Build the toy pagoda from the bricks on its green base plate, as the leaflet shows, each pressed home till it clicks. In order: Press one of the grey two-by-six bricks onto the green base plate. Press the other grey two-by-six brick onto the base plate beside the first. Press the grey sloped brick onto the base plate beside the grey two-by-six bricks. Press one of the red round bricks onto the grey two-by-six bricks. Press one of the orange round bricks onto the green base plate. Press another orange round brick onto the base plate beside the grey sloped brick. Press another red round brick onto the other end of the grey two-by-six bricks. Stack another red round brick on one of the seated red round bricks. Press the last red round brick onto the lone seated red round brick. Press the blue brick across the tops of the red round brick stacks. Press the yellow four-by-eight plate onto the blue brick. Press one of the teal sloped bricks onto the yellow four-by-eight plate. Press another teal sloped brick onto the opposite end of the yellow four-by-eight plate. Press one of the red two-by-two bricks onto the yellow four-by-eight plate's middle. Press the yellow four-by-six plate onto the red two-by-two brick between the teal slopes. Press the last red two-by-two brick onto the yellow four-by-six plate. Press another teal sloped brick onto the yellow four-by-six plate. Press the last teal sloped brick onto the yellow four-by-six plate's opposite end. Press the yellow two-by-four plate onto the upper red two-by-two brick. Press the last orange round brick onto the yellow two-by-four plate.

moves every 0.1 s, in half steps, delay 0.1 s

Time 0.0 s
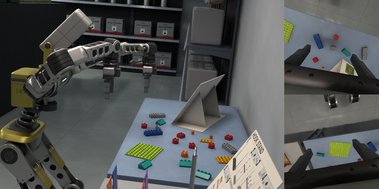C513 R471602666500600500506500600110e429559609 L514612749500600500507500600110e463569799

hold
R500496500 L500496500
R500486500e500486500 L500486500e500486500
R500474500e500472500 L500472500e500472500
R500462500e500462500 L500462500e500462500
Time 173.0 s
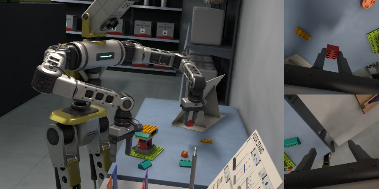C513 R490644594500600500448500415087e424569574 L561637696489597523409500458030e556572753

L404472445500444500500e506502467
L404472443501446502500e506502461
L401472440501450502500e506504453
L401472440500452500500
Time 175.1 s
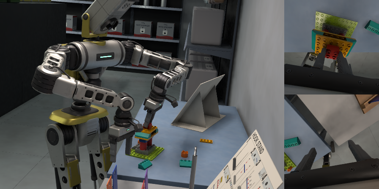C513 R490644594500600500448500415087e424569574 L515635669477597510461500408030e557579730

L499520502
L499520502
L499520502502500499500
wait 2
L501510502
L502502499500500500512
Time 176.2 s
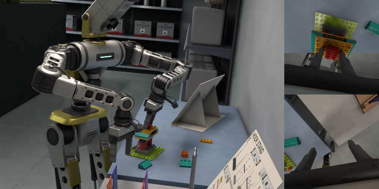C513 R490644594500600500448500415087e424569574 L515636669477597510461500408042e557579730

hold
L502474499
L507452496500502500540
L526458483499512498540
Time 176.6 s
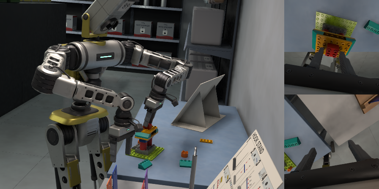C513 R490644594500600500448500415087e424569574 L516631668477597510460500408054e557576730

L549480466497524495534
L565506457496540493500
L572528453494552491500
L572540453491558490500
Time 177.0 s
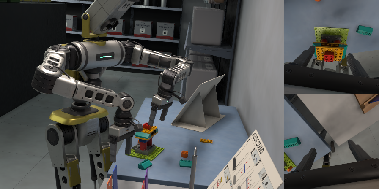C513 R490644594500600500448500415087e424569574 L529631660485598512436499423088e557575723

L567544455491560490500
L565546456489560491500
L565546456488560493500
L565546456488560495500
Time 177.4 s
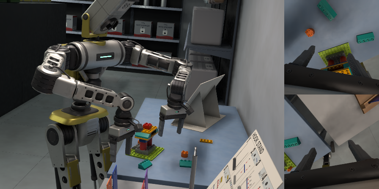C513 R490644594500600500448500415087e424569574 L542639651494599510411500454088e555576718

L564546454486558495500
L562546454488552495500
L555544458491542496500
L543534468492530500500
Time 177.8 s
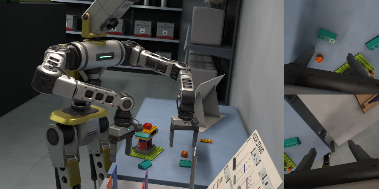C513 R490644594500600500448500415087e424569574 L557650640500600502400500496088e551580710

L529522478494518500500
L516510490
hold
L500502500500500500500
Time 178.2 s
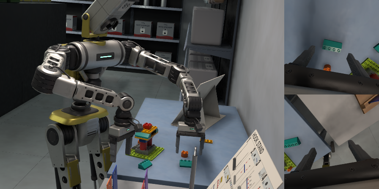C513 R490644594500600500448500415087e424569574 L561653637500600500400500504088e550581707

hold
hold
L498520501
L498542499
L498550499
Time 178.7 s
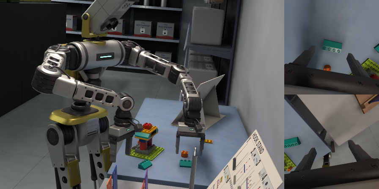C513 R490644594500600500448500415087e424569574 L561654637500600500400500504088e550582707

L498544499
L498534501
L500522500
L500512500
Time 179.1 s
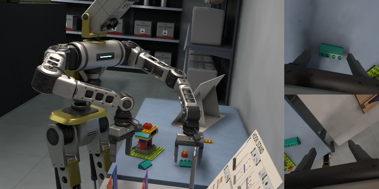C513 R490644594500600500448500415087e424569574 L560664637500600500400500504088e547587705

hold
hold
L500500500500500500460
L502500499500500500460
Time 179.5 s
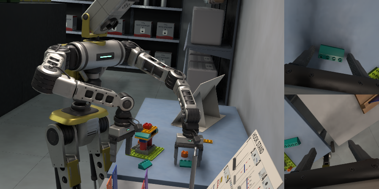C513 R490644594500600500448500415087e424569574 L560665637500600500400500504088e546588705

L500500500500500500460
L500498500500500500460
L501498502500500500490
L500500500500500500490
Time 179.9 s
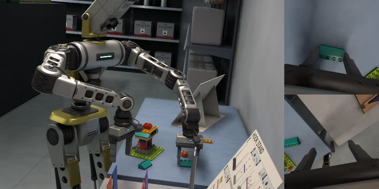C513 R490644594500600500448500415087e424569574 L560665637500600500400500504062e547587705

L500500500500500500490
hold
L500500500
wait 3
L500472500
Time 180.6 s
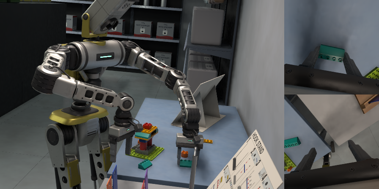C513 R490644594500600500448500415087e424569574 L560665637500600500400500504062e546587705

L496442501
L480416510500504500500
L458402522500512500500
L436404532500518500500
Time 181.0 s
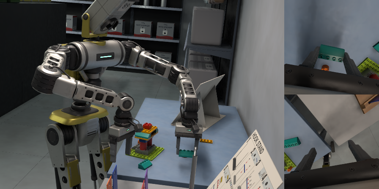C513 R490644594500600500448500415087e424569574 L555648639501600499400501509062e552579711

L418418541502520501500e523456537
L407432546502522501500
L403440547502524501500
L399446548501522502500
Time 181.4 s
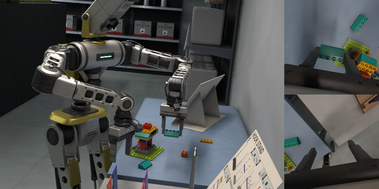C513 R490644594500600500448500415087e424569574 L536632649501600500403501525062e556571718

L399454548501520502500
L405472547502518501500
L417492539502514501500
L445520525501508502500
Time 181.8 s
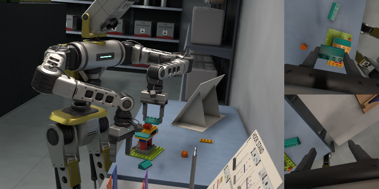C513 R490644594500600500448500415087e424569574 L516626659501600500407501537062e556569719

L471542514501504502500
L489542505
L496530501
L498516501
